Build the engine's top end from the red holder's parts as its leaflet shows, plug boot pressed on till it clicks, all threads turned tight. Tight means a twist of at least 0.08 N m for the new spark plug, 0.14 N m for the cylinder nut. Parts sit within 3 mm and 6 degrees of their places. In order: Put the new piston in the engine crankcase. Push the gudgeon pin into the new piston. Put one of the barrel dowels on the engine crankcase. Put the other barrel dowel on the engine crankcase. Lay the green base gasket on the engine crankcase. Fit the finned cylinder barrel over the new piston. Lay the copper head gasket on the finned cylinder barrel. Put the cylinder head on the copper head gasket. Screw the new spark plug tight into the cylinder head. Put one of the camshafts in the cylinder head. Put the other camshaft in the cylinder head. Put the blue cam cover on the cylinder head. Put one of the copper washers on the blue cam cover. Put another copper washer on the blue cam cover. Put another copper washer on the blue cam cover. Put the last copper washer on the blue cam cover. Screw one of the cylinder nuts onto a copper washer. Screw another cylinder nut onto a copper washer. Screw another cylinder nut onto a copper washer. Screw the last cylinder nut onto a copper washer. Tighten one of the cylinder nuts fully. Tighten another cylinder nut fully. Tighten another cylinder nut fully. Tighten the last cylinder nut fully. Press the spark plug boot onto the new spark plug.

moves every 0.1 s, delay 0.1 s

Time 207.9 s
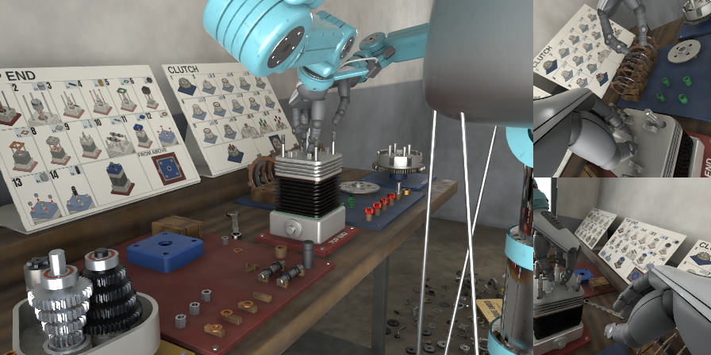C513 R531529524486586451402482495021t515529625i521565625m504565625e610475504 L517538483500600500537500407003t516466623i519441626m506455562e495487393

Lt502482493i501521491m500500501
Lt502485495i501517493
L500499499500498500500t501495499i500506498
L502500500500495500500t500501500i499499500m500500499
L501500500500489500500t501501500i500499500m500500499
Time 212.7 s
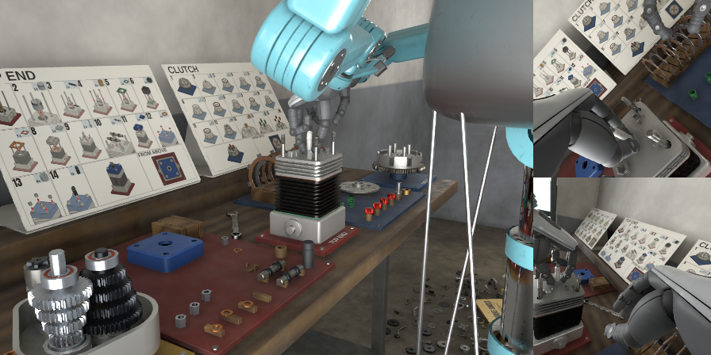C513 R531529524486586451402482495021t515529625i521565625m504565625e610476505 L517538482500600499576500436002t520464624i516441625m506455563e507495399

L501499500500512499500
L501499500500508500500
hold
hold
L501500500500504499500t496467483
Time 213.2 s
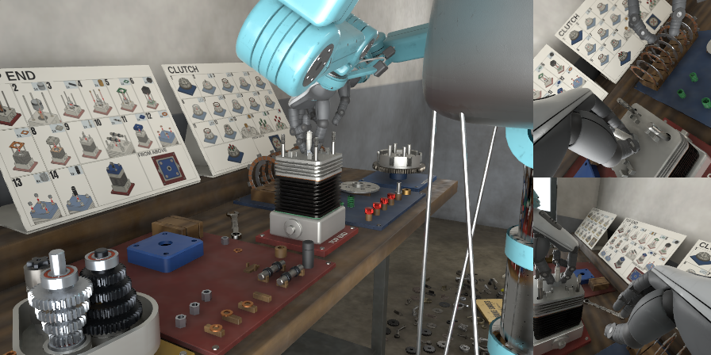C513 R531529524486586451402482495021t515529625i521565625m504565625e610476505 L517538482500600499567500426002t520465624i516441625m506455563e504493397

L501500500501507499500
L501499500501506500500
hold
hold
Lt497474489i506529486
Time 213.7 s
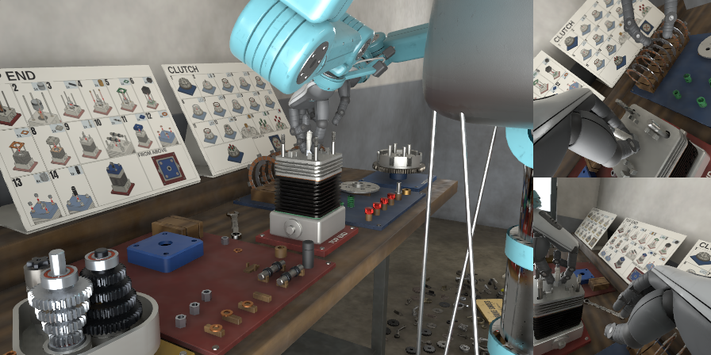C513 R531529524486586451402482495021t515529625i521565625m504565625e610476505 L517538482500600500562500422002t520465624i516441626m506455563e502492395

Lt498491497i502511496
Lt500501500i500499500
Lt500501500i500499500
Lt500502500i500499500
L500500500t500502500i500499500
Lt499505500i500497499m500500502
Lt498504500
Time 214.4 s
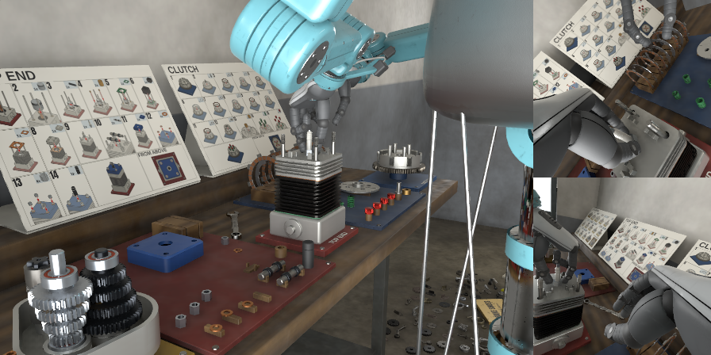C513 R531529524486586451402481495021t515529625i521565625m504565625e610476505 L517538483500600500562500421008t519468624i515437626m506455563e502492395

Lt497503500m500501507
Lt497501500m500501504
Li500501500m500501507
Lt498500500i500501500m500500505
L500498500m500500505
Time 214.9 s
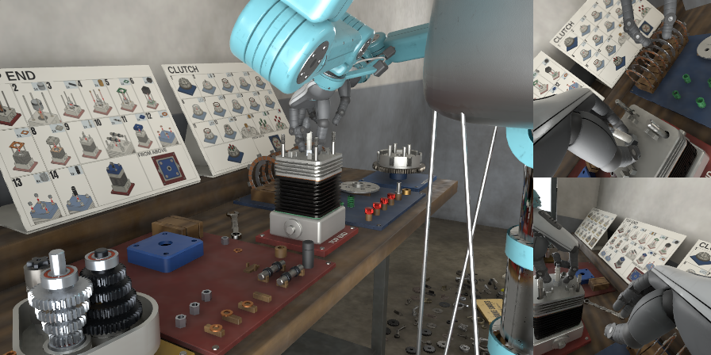C513 R531529524486586451402481495021t515529625i521565625m504565625e610476505 L517538482500600500562500421011t516471624i515435625m506457571e502492395

L500489500e495496503
L499478499499500500500m500500502
L497470494498499501500
L495468487498498502500
L491476474496497503500
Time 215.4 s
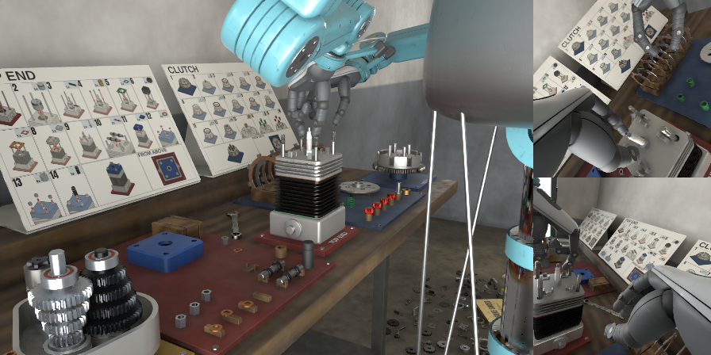C513 R531529524486586451402481495021t515529625i521565625m504565625e610476505 L516526480499600499563500422010t515471624i515435625m506457574e499490396

L487490463493496505500
L486510462492495506500
L488526466492495505500e497499478
L490535469493495505500e499500479
L490539472494495505500
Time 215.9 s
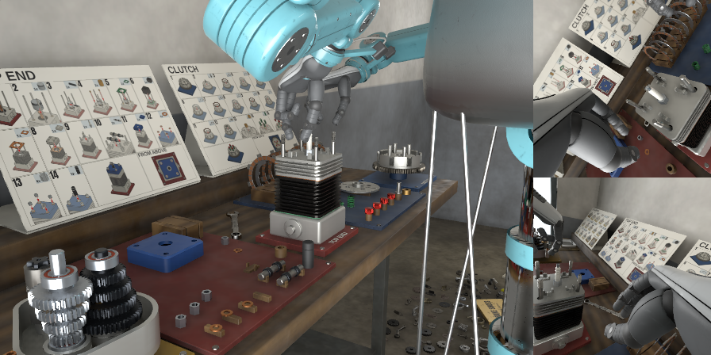C513 R531529524486586451402481495021t515529625i521565625m504565625e610476505 L509533460490598485569496428010t515471624i515435625m506457574e496488385

L491540473494496505500
L490540473494496505500
L490540473494496505500
L491540474494496504500
L492537477494496504500
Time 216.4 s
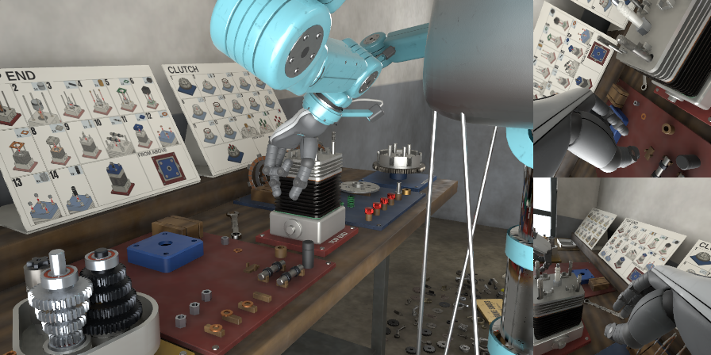C513 R531529524486586451402481495021t515529625i521565625m504565625e610476505 L504555445483595473575495434010t515471624i515435625m506457574e500491377

L493534481494496505500e507505500
L496529486496497504500
L497522492498498502500
L499512496
hold
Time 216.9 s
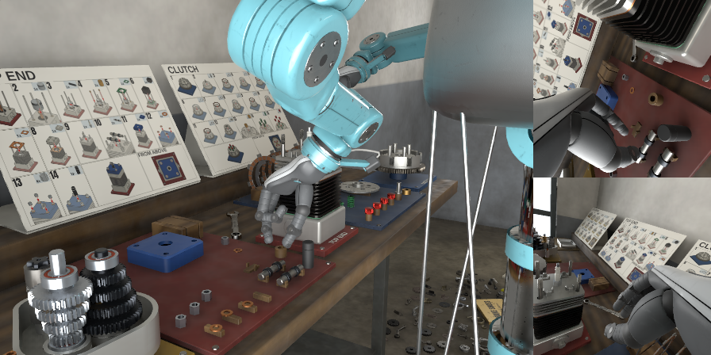C513 R531529524486586451402482495021t515529625i521565625m504565625e610476505 L502568438480592466579495438010t515471624i515435625m506457574e503493377

L500500500
hold
L500502500
L499511500
L498521499
L499523499
L500519500
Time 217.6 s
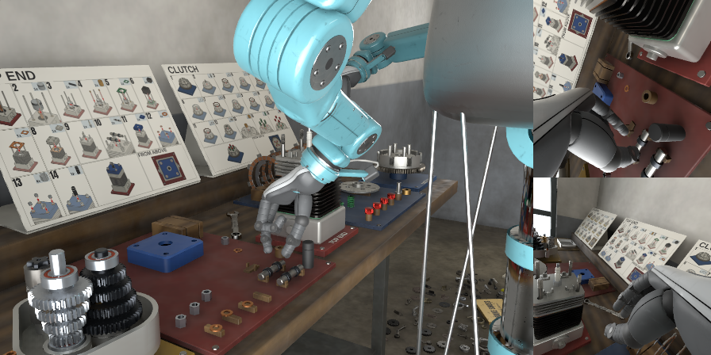C513 R531529524486586451402481495021t515529625i521565625m504565625e610476505 L501574438480592466579495438010t515471624i515435625m506457574e506495378

L500511500
hold
hold
hold
Lt500496500i500504500
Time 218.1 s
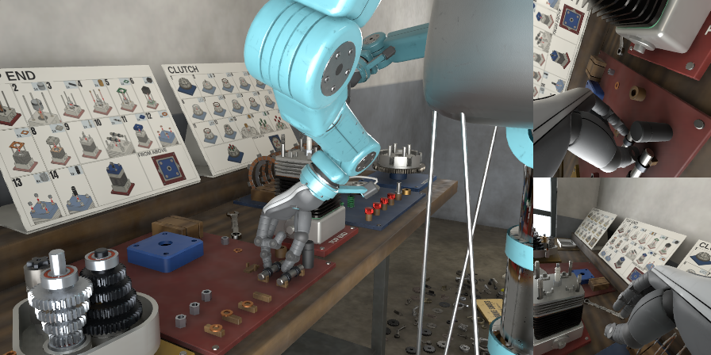C513 R531529524486586451402481495021t515529625i521565625m504565625e610476505 L501578438480592466579495438010t515471624i515435625m506457574e507496379

hold
Lt500496500i500504500
Lt500496500i500504500
Lt500501500i500502500
Lt500495498i501506498m500500499
Lt501488496i502512496m500500497
Lt502482494i503517493
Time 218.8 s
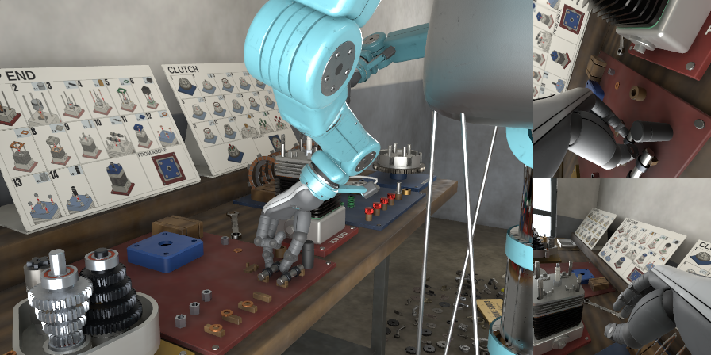C513 R531529524486586451402481495021t515529625i521565625m504565625e610476505 L501578438480592466579495438004t515467624i516440625m506457574e507496379

Li503516494m500500497
Li503516494m500500497
Lm500500497
Lm500500497
Lm500500497
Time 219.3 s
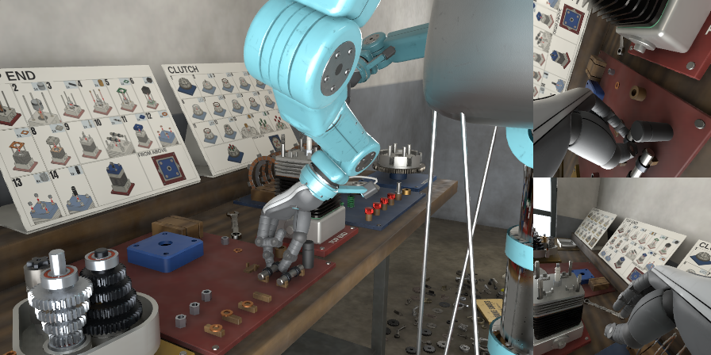C513 R531529524486586451402481495021t515529625i521565625m504565625e610476505 L501578438480592466579495438002t516466624i516441625m506456569e507496379

L501494500
L501483500m500500497
L501472503500500501500
L503463507501499502500m500500497e490494500
L507458514502499503500e492495505
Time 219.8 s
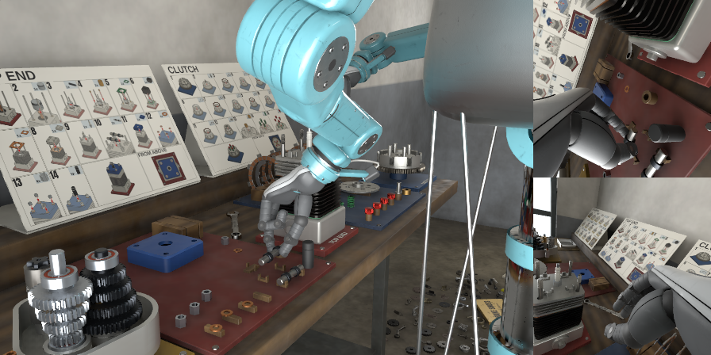C513 R531529524486586451402481495021t515529625i521565625m504565625e610476505 L502567440479592467579496439003t516466624i516441625m507456565e504494378

L510457519502500503500e496499511
L512458524502500503500m500499499e500502517
L513459525e503503523
L514459526501500502500e505503526
L514460527502500503500e506502529
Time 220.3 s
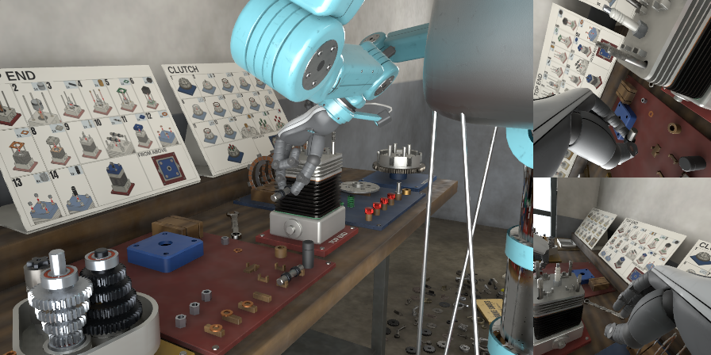C513 R531529524486586451402482495021t515529625i521565625m504565625e611476505 L508544452475592470579502439003t516466624i516441625m507455563e504494387

L514460527502500503500e508502531
L515459528502500503500e531515523
L514460528502500503500e555524517
L515462526502499503500e561521520
L516474529502499504500e548509526
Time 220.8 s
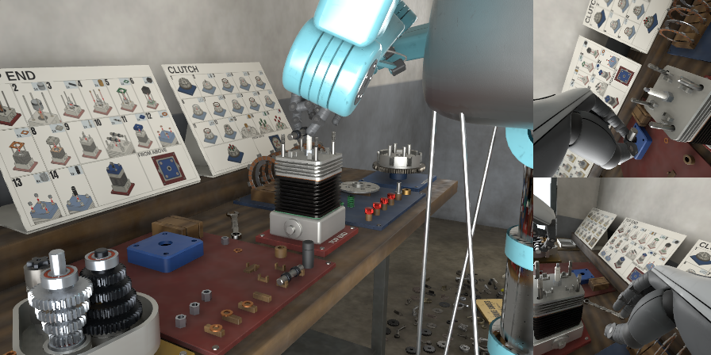C513 R531529524486586451402481495021t515529625i521565625m504565625e610476505 L516522467471592474579508439003t516466624i516441625m507455563e523502400

L518494535502500504500e532500529
L518512536502501504500
L515524530502500503500
L510528519502500502500
L505526508
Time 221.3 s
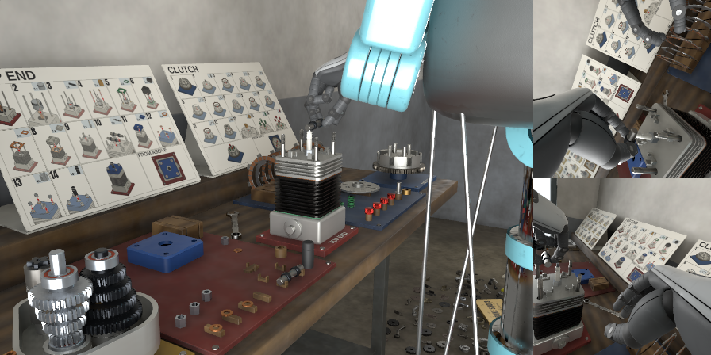C513 R531529524486586451402481495021t515529625i521565625m504565625e610476504 L524528483465591476579515440003t516466624i516441625m507455563e536501412

L501519501
L500509500
L500503500
hold
hold
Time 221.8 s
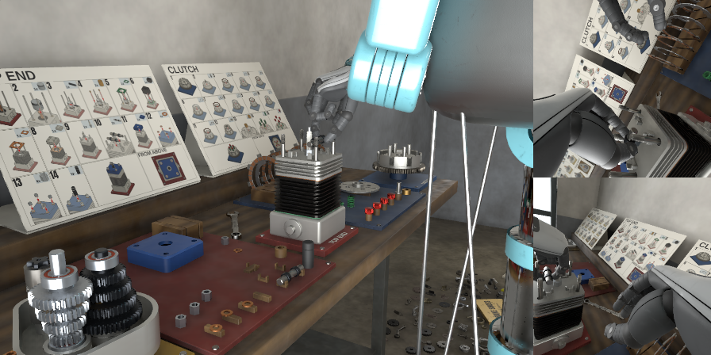C513 R531529524486586451402481495021t515529625i521565625m504565625e610476505 L524533484465591477578515440003t516466624i516441625m507455563e537501411

L500500500498499501500e497498504
L501502499494498504500e495495513
L502504500494498505500e495494514
L501505500497498503500e496496509
L500505500499499500500e497498504
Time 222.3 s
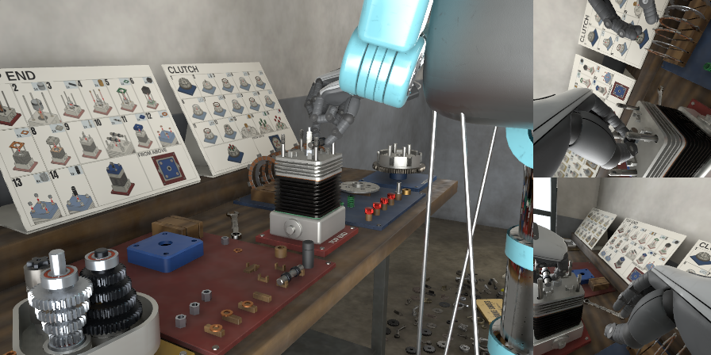C513 R531529524486586451402481495021t515529625i521565625m504565625e611476505 L524535483461587470579515441003t516466624i516441625m507455563e535499415

L500505499
L500505500t503484495
L500506500
L500504500
hold
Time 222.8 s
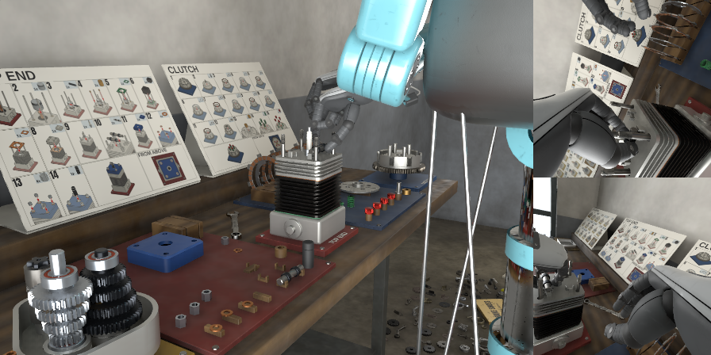C513 R531529524486586451402481495021t515529625i521565625m504565625e611476505 L524538483462587470580515441003t516466624i516441625m507455563e535500415

hold
L500500500t501488496i501512496
Lt500496499i500504499
Lt500501500i500499500
Lt500501500
Lt500501500i500498500
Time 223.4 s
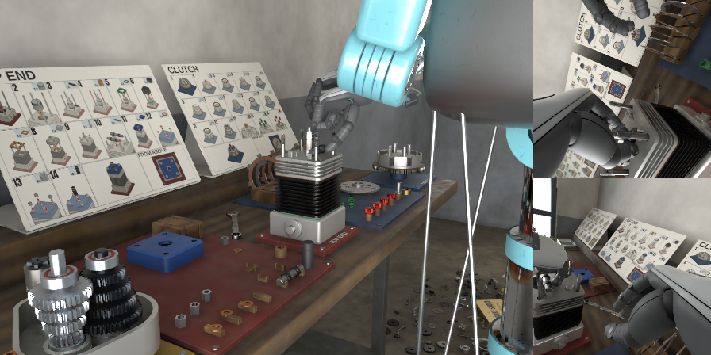C513 R531529524486586451402481495021t515529625i521565625m504565625e611476505 L524538483462587470580515441005t516468624i516440625m507455563e535500415

Lt500502500i500498500
Li500498500
Li500498500
L500498500i500498500
L500489500i500498500
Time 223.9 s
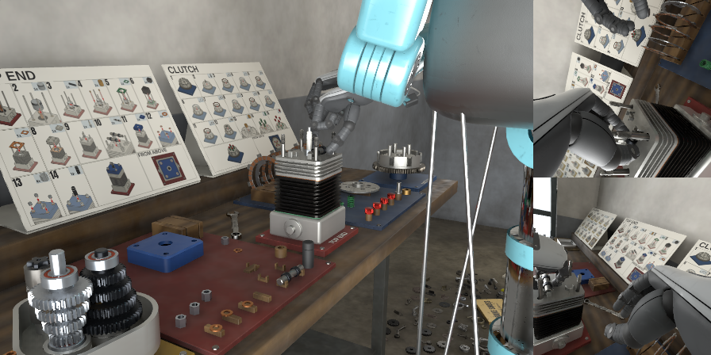C513 R531529524486586451402481495021t515529625i521565625m504565625e611476505 L524537483462587470580515441009t516470624i516437625m507455563e534500415

L500477500m500501504
L499466499i499499500m500500506
L498462495500499498500t499501500m500500506e503500502
L493473481500497497500m500500504e510507486
L489490466499497497500m500499503e510513470
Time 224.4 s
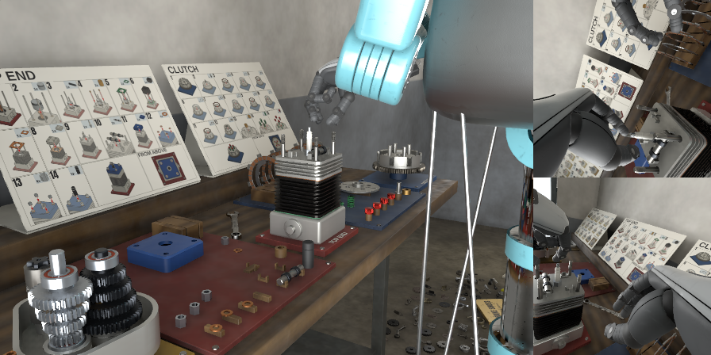C513 R531529524486586451402481495021t515529625i521565625m504565625e611476505 L523522480465589470581512443010t516470624i515436625m507456569e535500414

L486508458499497497500m500500502e502513460
L485520458499497498500m499500502
L486525459500498498500m499500502
L487526459500498498500
L487526459499498497500m500500502
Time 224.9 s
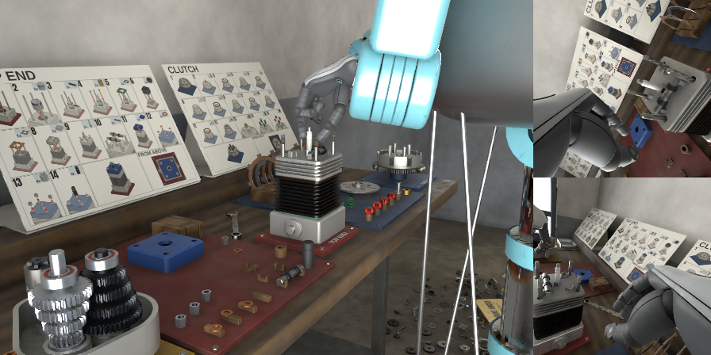C513 R531529524486586451402481495021t515529625i521565625m504565625e610476505 L516531457471590468584508446010t515470624i515436625m506456572e533505390

L487526459499498497500e505500453
L487528460500498498500e517499453
L488531463500498498500m500501501e513496458
L490537470500498498500e503494469
L492542479500498497500e499495481
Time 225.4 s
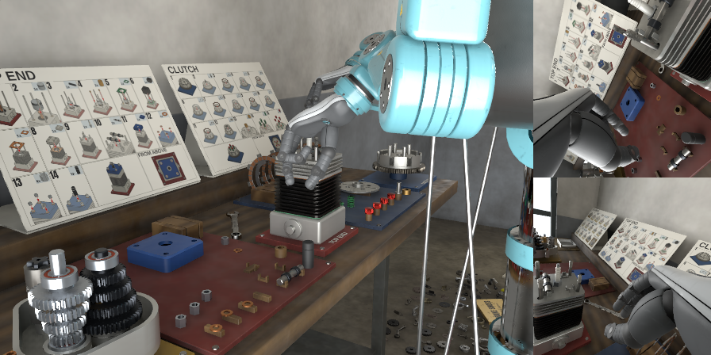C513 R531529524486586451402481495021t515529625i521565625m504565625e611476505 L510548437476591467586504449010t515470624i515436625m506457574e537504367

L495543488500498497500e500498493
L499540496500498498500e502500502
L500533500500498498500
L500524500
L500513500
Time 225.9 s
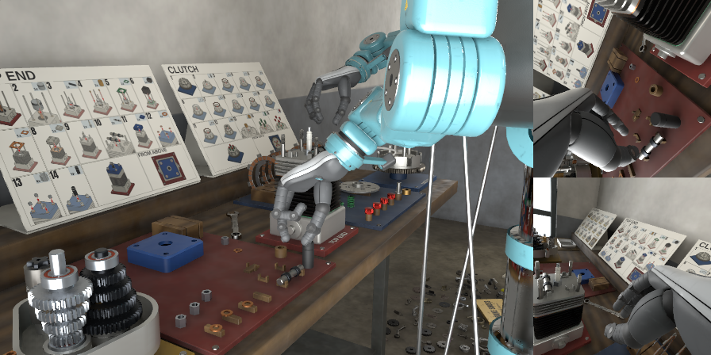C513 R531529524486586451402481495021t515529625i521565625m504565625e610476504 L509567434481592465588500452009t515470624i515436625m506457574e538504367

hold
hold
L500500500
L500502500
L500511499500501500500
L499521499500503500500
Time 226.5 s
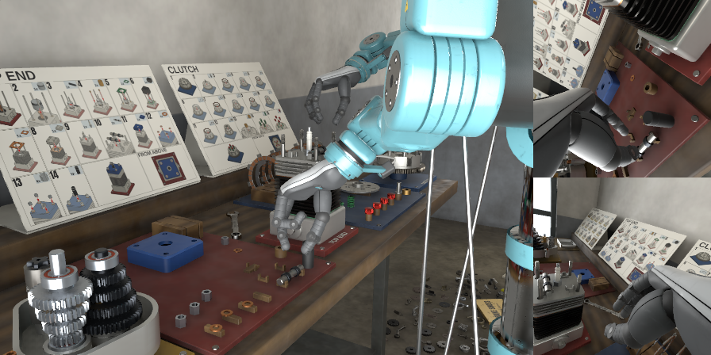C513 R531529524486586451402481495021t515529625i521565625m504565625e610475504 L509569434481592466588500452009t515470624i515436625m506457574e538504368

L499523499
L500519500
L500511500
hold
hold
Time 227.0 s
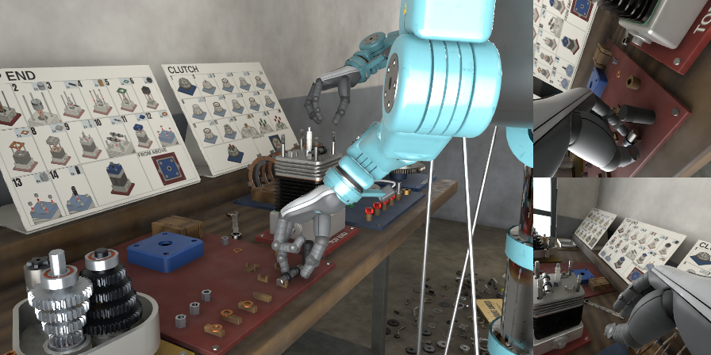C513 R531529524486586451402481495021t515529625i521565625m504565625e610476505 L508578433480592466586500450009t515470624i515436625m506457574e538504370

hold
Lt500496500i500503500
hold
Lt500496500i500504500
Lt500496500i500504500
Lt500501500
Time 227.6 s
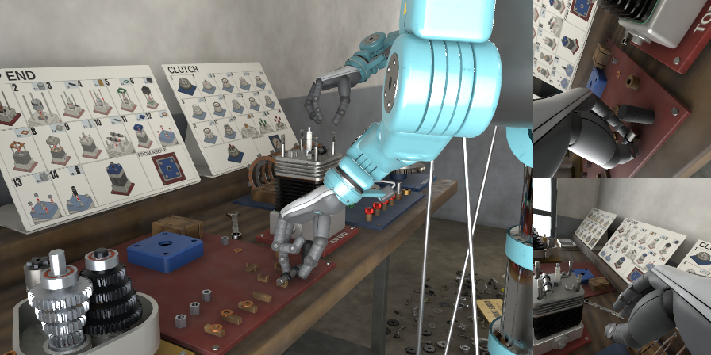C513 R531529524486586451402481495021t515529625i521565625m504565625e610476505 L508578433480592466586500450004t515467625i515439625m506457574e538504370

Lt500495498i501505498m500500499
Lt501488496i502511496m500500497
Lt502481493i503515494
Lm500500497
Lm500500497
Li502515494m500500497
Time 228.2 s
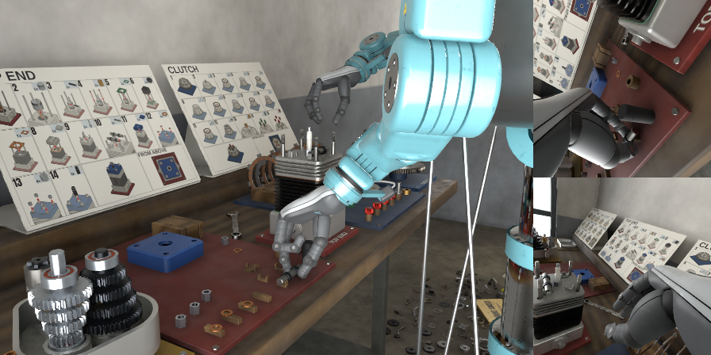C513 R531529524486586451402481495021t515529625i521565625m504565625e610476505 L508578433480592466586500450002t516465623i517440625m506457571e538504370

Lm500500497
Lm500500497
L500494500
L500482500t502484495m500500497
L500469502500500499500
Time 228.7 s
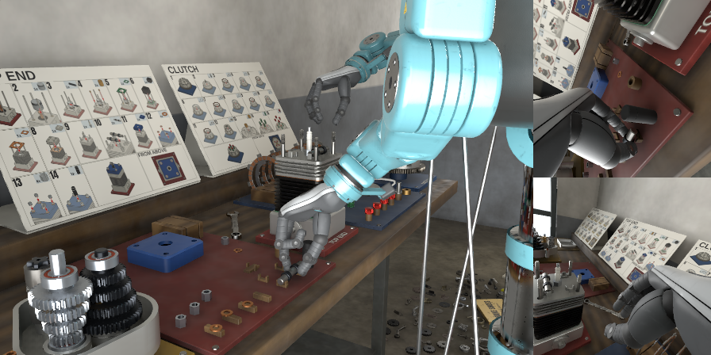C513 R531529524486586451402481495021t515529625i521565625m504565625e610476505 L508575433481592466586500450002t516465624i516440625m506456566e538504368

L500459505499500499500m500500497e494499495
L501455511498500498500e494501504
L502454520e497503515
L503456528499499498500m500499499
L504459533498499498500
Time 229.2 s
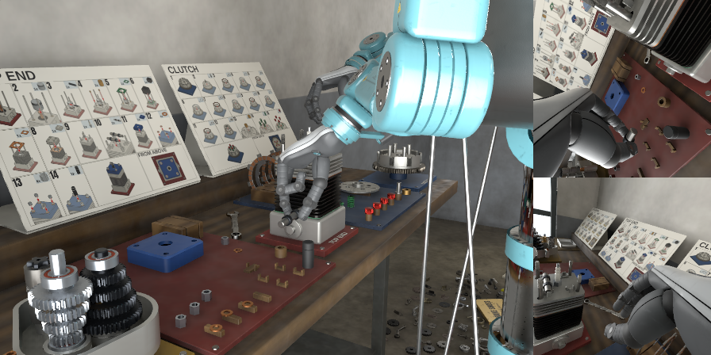C513 R531529524486586451402482495021t515529625i521565625m504565625e611476505 L509552441484592465587496450002t516465624i516440625m506456563e536505373

L504461536498500498500
L504461537499500498500
L504462536499500498500
L504462536
L504463537499500499500
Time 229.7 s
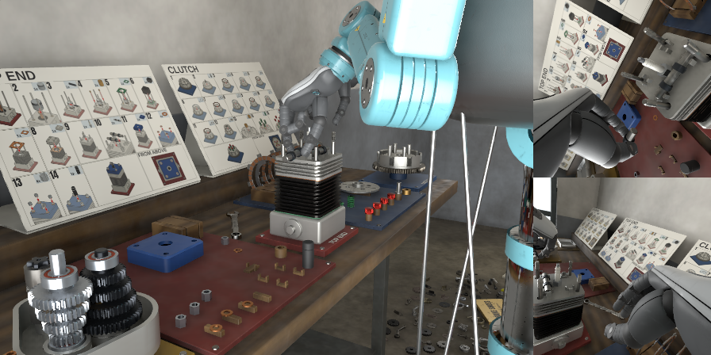C513 R531529524486586451402482495021t515529625i521565625m504565625e610476505 L511531461487592463586492450003t516465624i516440625m506455563e537505397

L504464538499500498500e506488551
L505474541498500498500
L506491545498500498500e497482544
L505510543499500498500e485482535
L503524535500500498500e482484524
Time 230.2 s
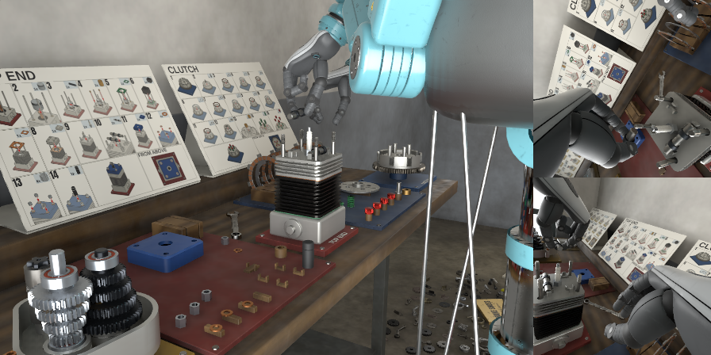C513 R531529524486586451402481495021t515529625i521565625m504565625e611476505 L514522483490591459586487451003t516465624i516440625m506455563e536497422

L502530523500499498500e484489514
L501529511e488495504
L500521502e492500498
L500510500
hold
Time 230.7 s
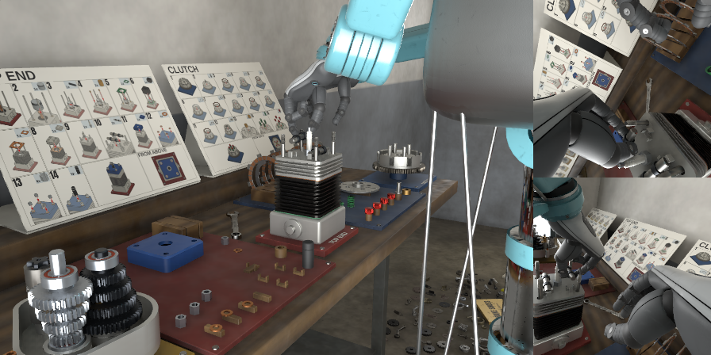C513 R531529524486586451402481495021t515529625i521565625m504565625e611476505 L515533489492591459586486452003t516465624i516440625m506455563e530493425

hold
hold
L500501499498501501500
L501502499494503504500e495494507
L502503499493503505500e492492509
L501505499
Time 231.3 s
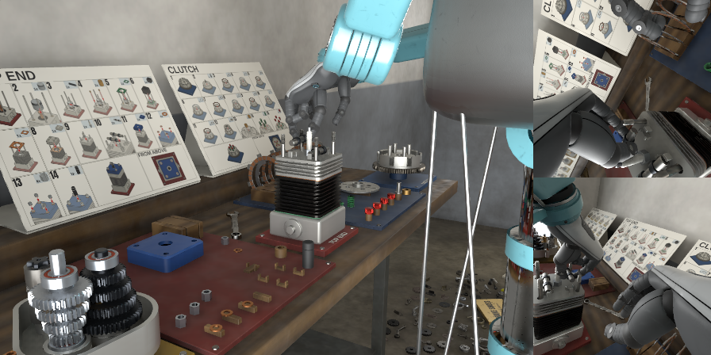C513 R531529524486586451402482495021t515529625i521565625m504565625e611476505 L515534489488588455585486450003t516465624i516440625m506455563e529492427

L501506500e496498501
L501505500e495498501
L500505500e495498501
L500505500e496498501
L500504500e497498501
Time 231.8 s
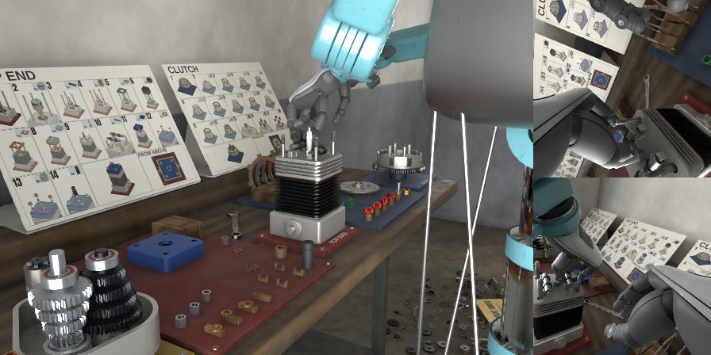C513 R531529524486586451402481495021t515529625i521565625m504565625e611476505 L515537489486587453585486450003t516465624i516440625m506455563e527491428

hold
hold
Lt502488496i502512496
Lt501496499i501504499
Lt500501500i500499500
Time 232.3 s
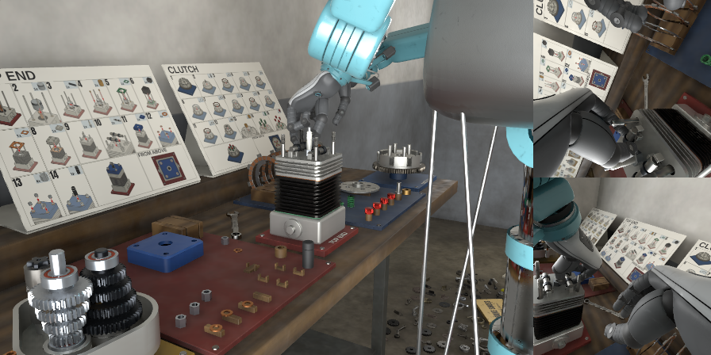C513 R531529524486586451402481495021t515529625i521565625m504565625e610476505 L515538489486587453585486450003t516465624i516440625m506455563e526490428

Lt500502500i500499500
Li500499500
L500501499
L500500499
L500494499t500502500i500501499e495498501
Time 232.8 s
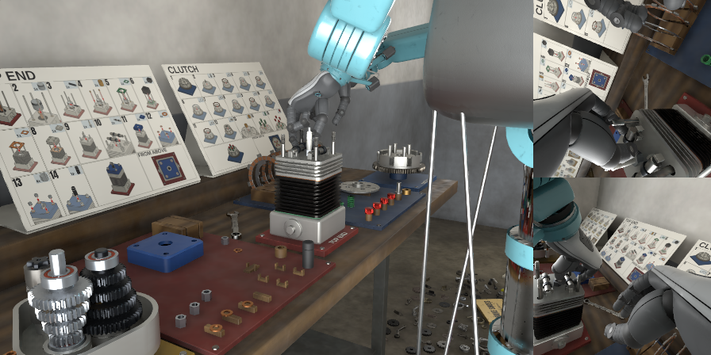C513 R531529524486586451402481495021t515529625i521565625m504565625e610476505 L515538489486587453585486450005t515466624i516437625m506455563e526490428

L500487500e490495503
L500483501t500502500m500500501e491494504
L500483500t500502500m500501503
L500489500t500502501i499499501m500500506
L500496500m500501506
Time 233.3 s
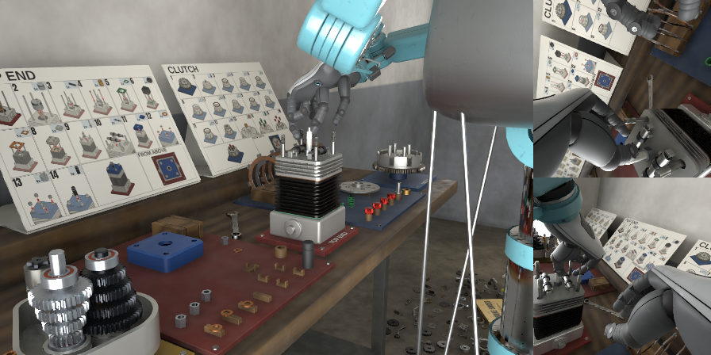C513 R531529524486586451402482495021t515529625i521565625m504565625e610476505 L515531489486587453585486450007t516469624i516438624m506456565e523488429

Lm500500505
Lt499501500m500501503
Lm500500502
Lt499508502i499490501m500499506
Lt499528502i499467498m498491523
